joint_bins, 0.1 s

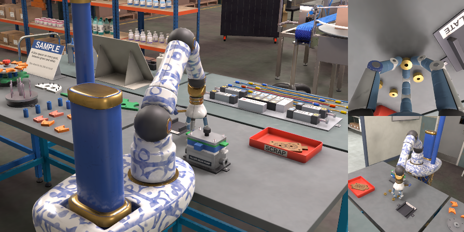R joints -20 49 2 85 -2 45 4, 559 195 18, 0 1 -100, 95 32 0, 20, tips 0 -17 147, 17 10 146, -15 9 146. Torso joints 579. Base. Camera -877 -813 784, 73 57 -36, 62 -79 1

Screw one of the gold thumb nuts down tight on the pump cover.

130 122 131 129 126 133 120 9 128 128 128 128 128 128 128 128 128 128 128 128 128
